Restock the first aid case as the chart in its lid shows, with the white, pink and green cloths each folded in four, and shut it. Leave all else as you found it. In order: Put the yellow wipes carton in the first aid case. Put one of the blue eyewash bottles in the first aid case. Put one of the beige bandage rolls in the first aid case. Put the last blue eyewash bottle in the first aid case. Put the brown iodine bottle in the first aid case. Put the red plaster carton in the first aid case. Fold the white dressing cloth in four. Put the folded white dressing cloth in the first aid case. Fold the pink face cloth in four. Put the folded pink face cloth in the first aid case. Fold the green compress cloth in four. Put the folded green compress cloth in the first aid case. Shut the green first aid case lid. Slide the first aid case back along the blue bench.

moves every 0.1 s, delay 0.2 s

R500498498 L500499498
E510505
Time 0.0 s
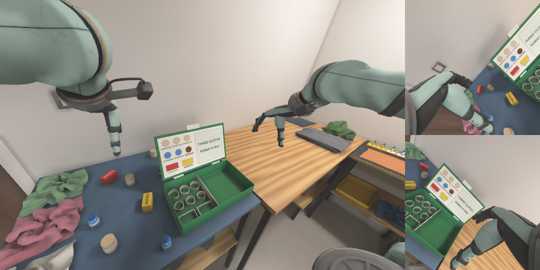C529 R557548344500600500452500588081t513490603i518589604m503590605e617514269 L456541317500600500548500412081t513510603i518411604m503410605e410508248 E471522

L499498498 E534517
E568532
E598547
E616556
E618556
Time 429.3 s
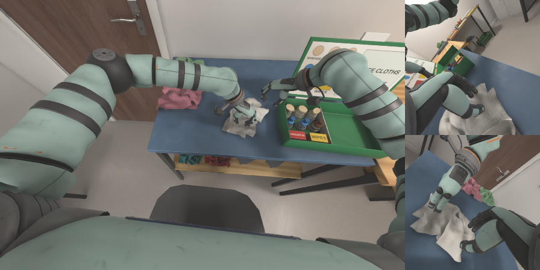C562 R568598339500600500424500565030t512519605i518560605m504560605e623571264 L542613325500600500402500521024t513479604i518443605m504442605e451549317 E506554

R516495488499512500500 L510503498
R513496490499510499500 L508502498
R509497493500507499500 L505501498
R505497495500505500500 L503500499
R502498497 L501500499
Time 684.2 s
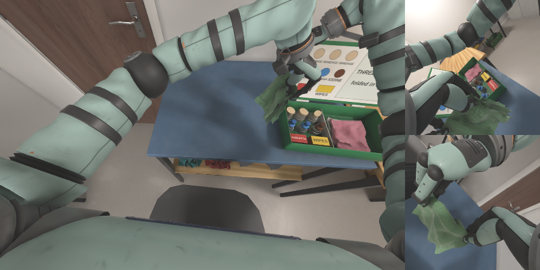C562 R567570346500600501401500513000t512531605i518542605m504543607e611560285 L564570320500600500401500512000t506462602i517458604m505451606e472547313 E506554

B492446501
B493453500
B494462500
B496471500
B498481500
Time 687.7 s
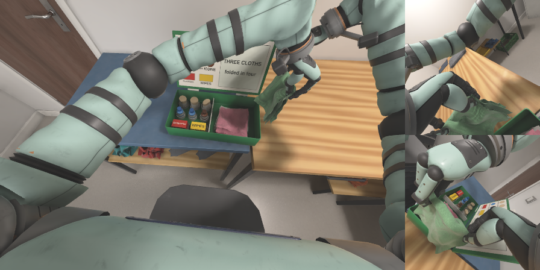C562 R567570346500600501401500513000t512531605i518542605m504543607e611560285 L563570320500600500401500512000t506462602i517458604m505451606e472548313 E506554

hold
hold
hold
R504499497 L504499497
R510501494 L509501495
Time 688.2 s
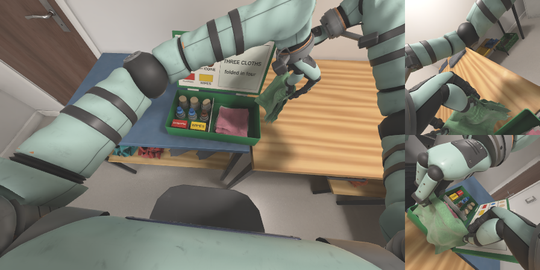C562 R567570346500600501401500513000t512531605i518542605m504543607e611560285 L563570320500600500401500512000t506462602i517458604m505451606e472548313 E506554

R515503492500501500500 L515503492500501500500
R518504491 L517504491
R518506491500501500500 L517507491501501500500
R517509492 L516509492
R513510494499501499500 L513510494500501499500
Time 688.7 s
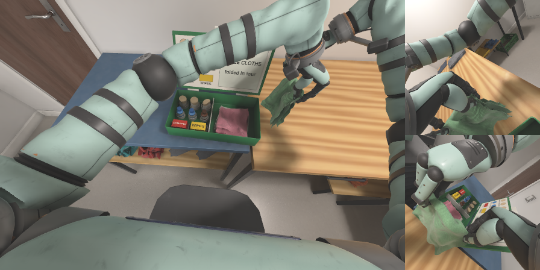C562 R574572343500600501401500514000t512531605i518542605m504543607e615561280 L570572317500600499401500513000t506462602i517458604m505451606e478547310 E506554

R509511495 L508512495e509503495
R505514497500501500500 L504514497e503501498
R501516498 L501516499e502503499
R500519499 L500519499e501506499
R500520499500500499500 L499520498e500505500
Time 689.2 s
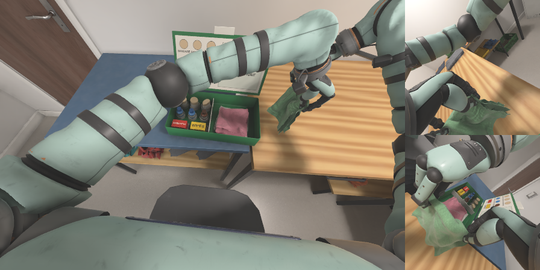C562 R581579341500600500401500516000t512531605i518542605m504543607e618565275 L576579315500600500401500514000t506462602i517458604m505451606e483549307 E506554

R498519499 L498519499e499507500
R495516499 L495515500
R489513500500500499500 L488512500500501499500
R482510502 L482511501
R478508503500500499500 L478509502500500499500
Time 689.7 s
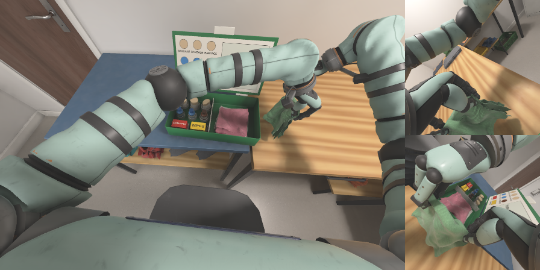C562 R580590340500600500401500517000t512531605i518542605m504543607e616572273 L576590315500600500401500514000t506462602i517458604m505451606e482552307 E506554

R477506502500500499500e487510508 L477507502
R478505502500500499500 L478505502500500499500
R478504502500500498500 L478504502500500499500
R478503502 L478503502499500499500
R479503502500500499500 L478503502499500498500
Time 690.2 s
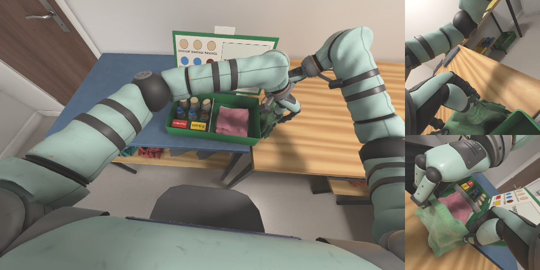C562 R570595342502600499401502516000t512531605i518542605m504543607e611576276 L566595317503600500401503515000t506462602i517458604m505451606e470558312 E506554

R478503502500500499500 L478503502e479512502
R478503502500500498500 L479503502500500499500e480513501
R479504502500500498500 L479504502500500498500e480512500
R480505502500500498500 L479506502499500498500
R480507502500500498500 L480507502499500498500
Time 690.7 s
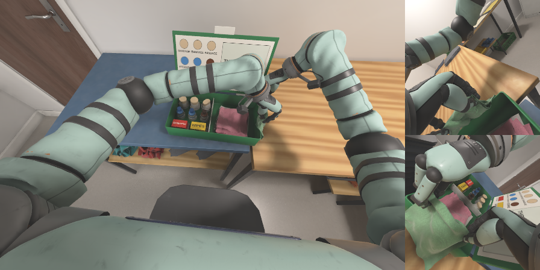C562 R558598344506600499402506516000t512531605i518542605m504543607e606578281 L554598318505600500401505514000t506462602i517458604m505451606e458564314 E506554

R480508502500500497500 L480508501500500498500
R481508501500500497500 L480509502500500498500
R481509501500500498500 L481510502499501497500
R482511502500500498500 L482511502499501497500
R482512502500500497500 L483512501500500498500
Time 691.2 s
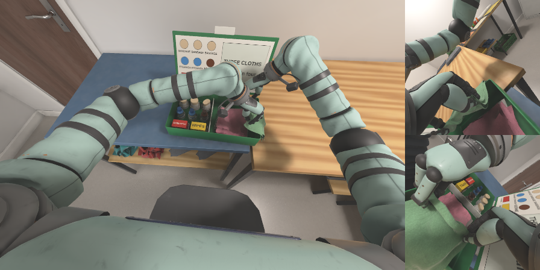C562 R548603346510599498402510516000t512531605i518542605m504543607e599580285 L544603320510600499402510514000t506462602i517458604m505451606e446570313 E506554

R483512501500500497500 L483512501500500498500
R484512501500500498500e483508504 L484513501500500498500
R484512501500500498500 L484513501499500497500
R483512501500500497500 L483512502499500497500
R483511502500500497500 L483511502500500498500
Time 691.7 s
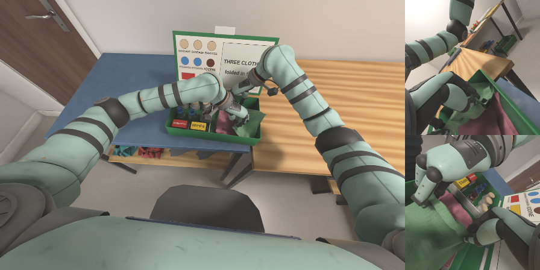C562 R539610347515599497402515516000t512531605i518542605m504543607e591583287 L535610321515599498402515515000t506462602i517458604m505451606e436577310 E506554

R483511502500500498500 L483511501500500498500
R485509501501500498500 L485510501500500498500
R488507500501500498500 L488507501
R492504500 L491504500500500499500
R494502500 L494503500
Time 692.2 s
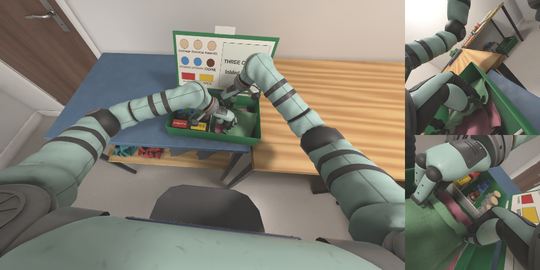C562 R530617348520598497403520516000t512531605i518542605m504543607e584585289 L526617323519598497403520515000t506462602i517458604m505451606e427583305 E506554

R497500499500500500500
R499499499
hold
hold
hold
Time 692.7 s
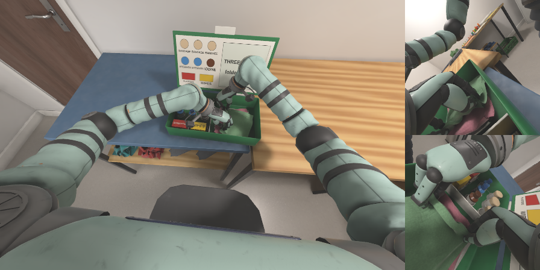C562 R527619349521598497404521516000t512531605i518542605m504543607e581585290 L523619323520598497403521515000t506462602i517458604m505451606e425584303 E506554

hold
R501498499 L501498499
R503498499 L502498499
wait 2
R500499498
hold
Rt504532484i497480490m501488493 L500499499t509478489i499514493
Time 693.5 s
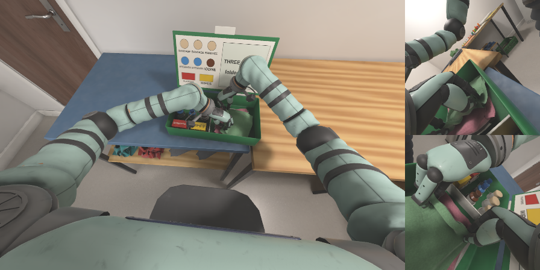C562 R528619349520598497403521516000t512531605i518542605m504543607e582585290 L524619323520598497403520515000t506462602i517458604m505451606e425584304 E506554

R499498500t503521491i498490495m500495496 L499499499t508489495i500505497m499506496
Rt501503497i500505499m501506498 L498499500t507506501i500492500m499496498
R498498500t501493499i500512500m501512500 L497499500t506516503i500485502m499492499
Rt501491499i502516500m501512499 L496498499t507519503i500484502m500491500
R498499499t500490500i501512500 L496498499t504515502i500488501m500493500
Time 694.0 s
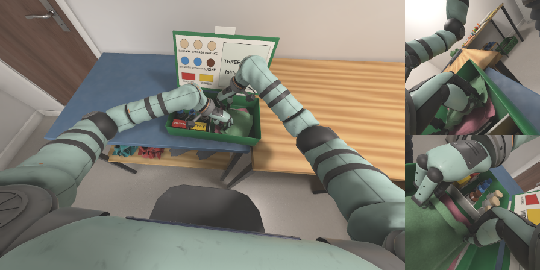C562 R528619349521598497404521516000t512531605i516544606m502545606e581585290 L524619323520598497403521515000t506462602i518457604m504450606e425584303 E506554

R497499499t500495500i501505500 L496499500t501506500i500496500m500497500
R497498499t500499500i500499500m500501500 L496498499
R498497499 L497497499t499499500m500501500
R499496499 L498496499i500501500
R499495499 L499495499
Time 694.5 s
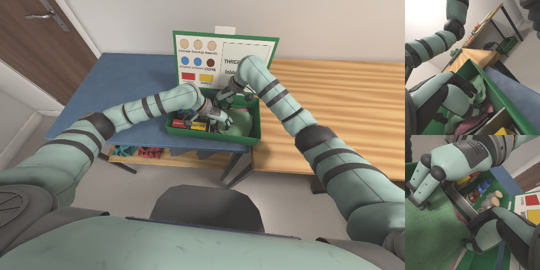C562 R527619349521598497404521516022t513523604i518557605m503556605e580585290 L521619324520598497403521515026t513480604i518441605m504442605e423583303 E506554

R499493499 L500494499
R500491499 L500492499
R500489498 L500489499
R500487498 L500487499
R501485499 L500486499
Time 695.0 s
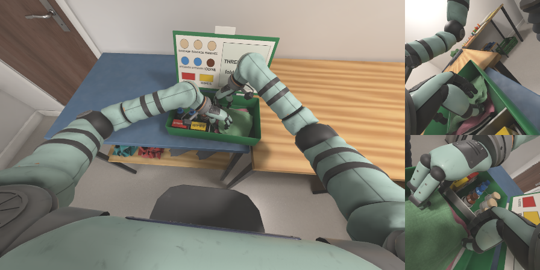C562 R526617349521598497404521516020t513523604i518555605m503556605e581584291 L521617324520598497403521515024t513479605i518442605m504442605e423582304 E506554

R502484499 L501484499
R503482499 L503481498
R503482499 L504483498
R502489499 L502490499
L501496499
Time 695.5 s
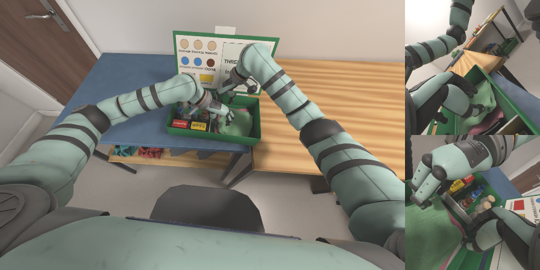C562 R527609349521598497403521516020t513523604i518555605m503556605e582580293 L521609324520598497403520515024t513479605i518442605m504442605e423578306 E506554

L500498499
hold
R501496498 L499497499500499499500
R504489497500501502500 L498490499500498499500
R508482496501502504500 L496483500500496500500
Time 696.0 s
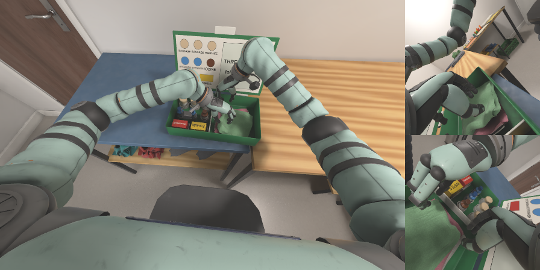C562 R527607349521598497404521516020t513523604i518555605m503556605e583578293 L522607324520598497403521515024t513479605i518442605m504442605e423576307 E506554

R514476493501503506500e515499495 L494477501500494500500
R519474491501505508500 L492472502499492500500t500501500i500499500m500498500
R523476488502507509500 L490470504497489500500
R526478484503508510500 L489470507495488501500t500503500i500497500m500497500
R529481480503509511500 L487472508494487501500
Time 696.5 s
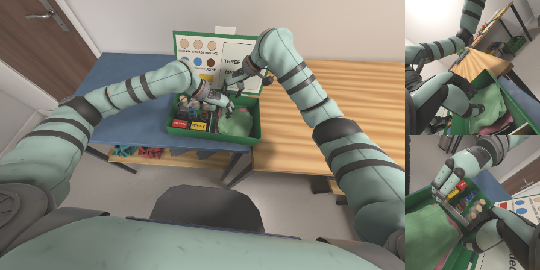C562 R533597347512599498403512521020t513523604i518555605m503556605e591578291 L519597325521598498402521505024t513479605i518442605m504442605e419571308 E506554

R530484479503509511500 L486474509494487501500t500503500i500497500m500498500
R527488479502508509500e524512472 L487478509495490501500m500498500
R522493481501506507500 L489483508496492501500t500502500i500498500
R516496486501504505500 L491488506497494500500
R510497491501503503500 L494492504498496500500
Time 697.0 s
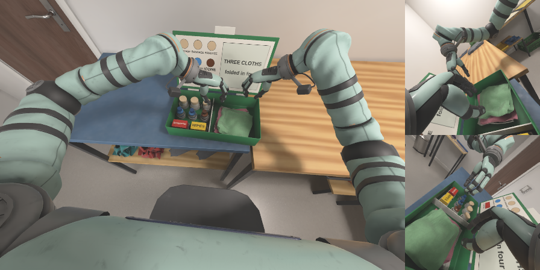C562 R547588337492600504407492537020t513523604i518555605m503556605e607582277 L512583330521598493404519481031t512482605i518439605m504439605e412560309 E506554

R504499495 L497495501499498500500
R501499498
L499499499
hold
hold
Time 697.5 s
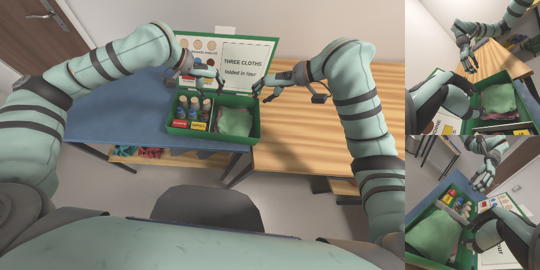C562 R552587333488599506410486541020t513523604i518555605m503556605e612585270 L510580332521597491405518474033t512484605i518437605m504438605e410557308 E506554

R500500496501501503500 L498495500499498500500
R500502493503502506500 L496490502498495500500t500501500i500499500m500499500
R500503490505503509500 L494486504497492500500
R500504488507503512500 L492483505496491499500t500502500m500498500
R500506486508504513500 L492481508495490499500m500499500
R499508484508505514500e484534466 L493480510495489500500i500499500m500499500
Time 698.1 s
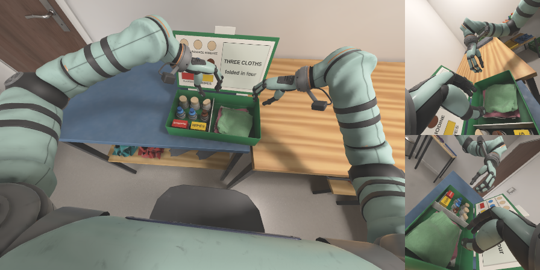C562 R552588331480597510413477543020t513523604i518555605m503556605e611590265 L508577333522597490407517466034t512484605i518437605m504437605e409554308 E506554

R499509483507504514500e479534464 L494480512495488500500m500499500
R500509483508504514500 L495480513495488500500t501501500i500498500
R499509483508505514500 L496480514495488499500i500499500m500499500
R499510482508505514500 L497480515495488499500t500502500i500499500m500499500
R498510481508506513500 L499480516495487499500t500501500
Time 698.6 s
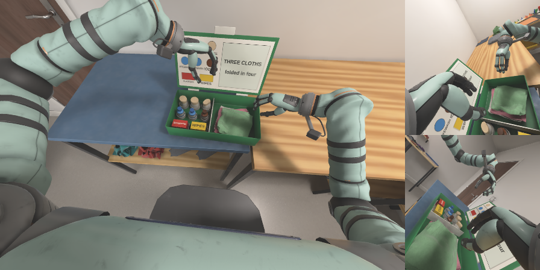C562 R551593323457586527426449544020t513523604i518555605m503556605e602608245 L505566339525596485417513446037t512485605i518436605m504436605e408546308 E506554

R497511479507508511500 L501480517495486499500t500501500i500499500m500499500
R495511476507510508500e457515455 L502480519494486499500
R493511474507511507500e458509451 L503478521494485498500t500501500m500499500
R492512473506512507500e466501447 L505478524494484497500
R490513474506512507500e470494447 L506480526493484498500t500501500i500499500
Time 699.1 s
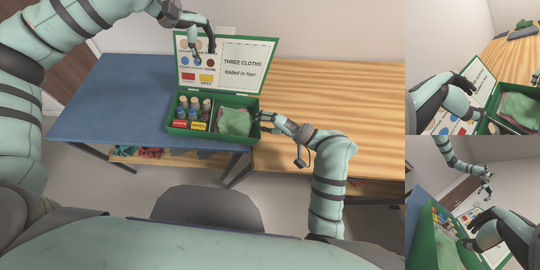C562 R550599313445569547446428543020t513523604i518555605m503556605e583619221 L505556349531593482433507426040t513487605i518434605m504434605e411537310 E506554

R490514477507511506500e468490452 L506482527493485498500
R491514482507512506500e466488460 L506486528494485498500
R491515489505513505500e468488471 L507493529495485498500
R490515495502513503500e471489480 L508498530496486498500
R490516499500513500500e473490486 L509502532497488497500
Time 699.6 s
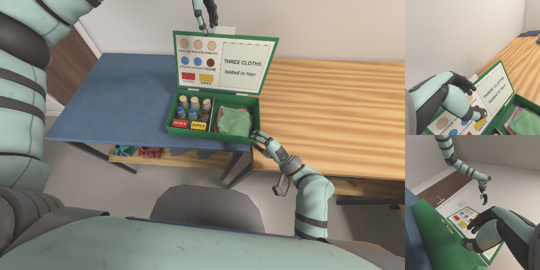C562 R545606301451555567467417544020t513523604i518555605m503556605e563616194 L508546364540589479458498409041t513488605i518434605m504434605e421530314 E506554

R490517501498513499500e475491490 L510506532497490497500
R491515502498512499500e481493493 L509507528498491498500
R493512502498510499500e488495496 L508507523499493498500
R495509502499507499500e494497498 L507507517499495498500
R496506501499504500500e497499500 L505505511500496499500
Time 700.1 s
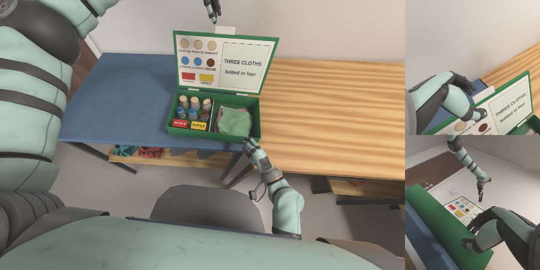C562 R540615301468554578480416551020t513523604i518555605m503556605e549610185 L513547382549585482478492403041t513488605i518434605m504434605e436529317 E506554

R498503500499502500500e499500500 L502502505
hold
hold
hold
L502501498t500499500i500501500m500501500
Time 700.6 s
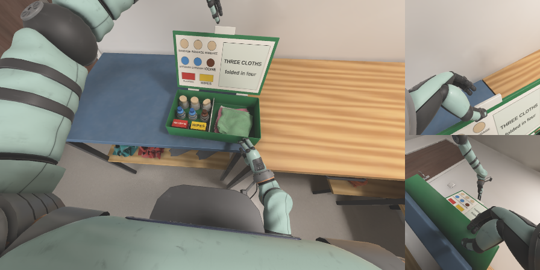C562 R539619302475556579483417554020t513523604i518555605m503556605e546609184 L516550388551584484484491402041t513488605i518434605m504434605e442531317 E506554

R500499500501500500500e508502500 L503504497t500497500i500503500m500503500
Re512503500 L505506497i500502500m500501500
R500499500e511503501 L506508497t500492499i500505500m500502500
R500498501e510503502 L507510496t500496500m500504500
Re509502502 L507510496i500502500m500502500
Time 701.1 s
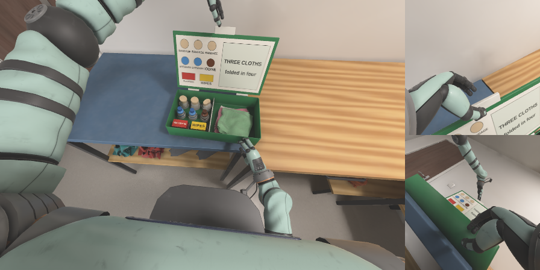C562 R539619303475556579483417553020t513523604i518555605m503556605e549610184 L517553387551585484484491402037t513485605i518436605m504436605e442531318 E506554

R499499500e509502501 L506508496t500495499i500504499m500503499
Re510502502 L505506496t500497500i500505500m500504500
R500499500e510502502 L504504497t500497500m500505500
R500499500e509502502 L502503498t500501500i500500501m500501500
Rm500500501e506502501 Lt500496500i500501500m500501500
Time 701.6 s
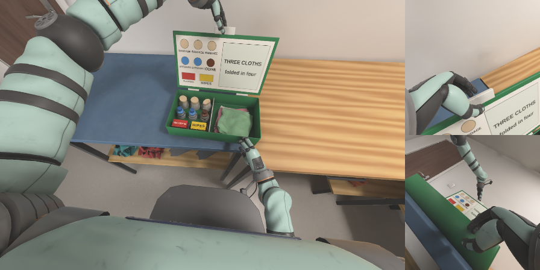C562 R539619303475556579483417553020t513523604i518555605m503556605e555611185 L521558386551585484483491402025t513479604i518442605m504440605e442534318 E506554

L500499499t500499500m500501500
Lt500498500i500503499m500501500
Rm500501501 Li500502500m500501500
Lt500497500i500504500m500504500
hold
Rm500502500 Lt500499500i500501500m500502500
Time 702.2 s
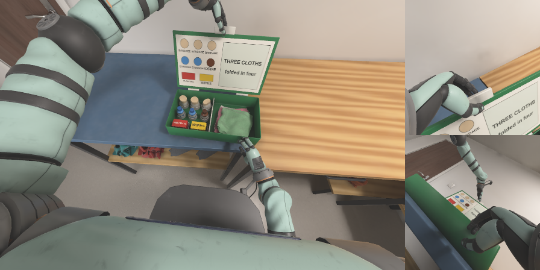C562 R539619303475556579483417553019t513523604i518555605m503555605e557611185 L521559386551585484484491402021t513477604i518445605m504443605e443535318 E506554

Lt500497499i500502499
Lt500499500i500501500m500502500
Rm500502501 Lt500498500m500501500
Rm500503501 Lt500495499i500503499m500502499
Lt500500501i500500501m500501500
Lt500499500i500501500
Lt500503501i500498501
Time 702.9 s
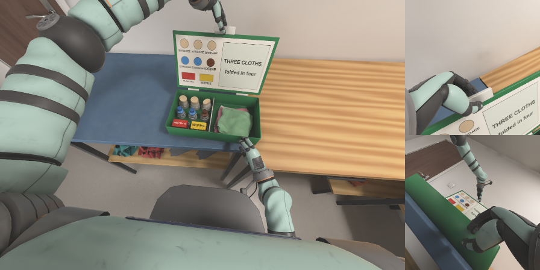C562 R539619303475556579483417553020t513523604i518555605m504555605e557611185 L521559386551585484484491402012t513472604i518448605m504447605e443535318 E506554

hold
Rm500503501
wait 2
L499498498
Rm500504501 L499497495501499500500
L499497494502499500500
L498497494502500500500
L498497493502500499500
